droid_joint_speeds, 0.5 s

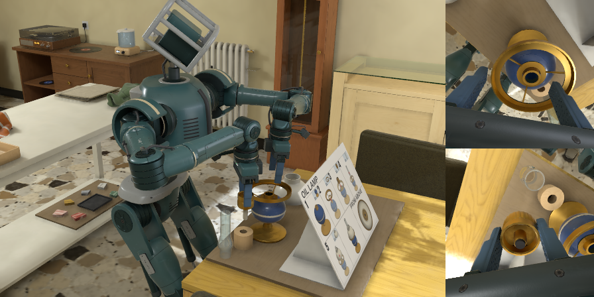R joints 92 50 -83 120 -84 96 -150, 384 -182 224, 0 1 -100, -64 77 1, 46. L joints 86 22 -78 105 -86 99 118, 387 25 218, -7 -4 -100, 56 -83 0, 85. Torso joints 380. Base. Camera 939 -1313 894, -45 81 -38, 87 49 0

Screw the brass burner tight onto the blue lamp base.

[0.15, -0.46, 0.08, -0.20, 0.17, 0.10, -0.17, 0.65, -0.21, 0.68, 0.23, 0.01, 0.38, -0.03, -0.33, 0.23, 0.001, 0.000, 0.000, 0.000]
